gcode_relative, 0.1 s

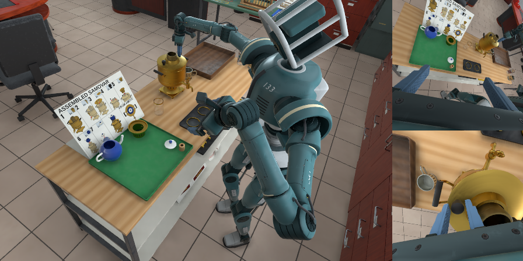R 357 -704 267, -1 1 -100, 27 96 0, 32. L 373 171 533, 28 -69 -66, -69 -62 36, 110. Base. Camera 514 726 1056, -15 -68 -72, -99 14 7

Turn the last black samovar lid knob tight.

T1 G91 G1 X0.0 Y0.0 Z0.0 A0.0 B0.0 C0.3 S38.7
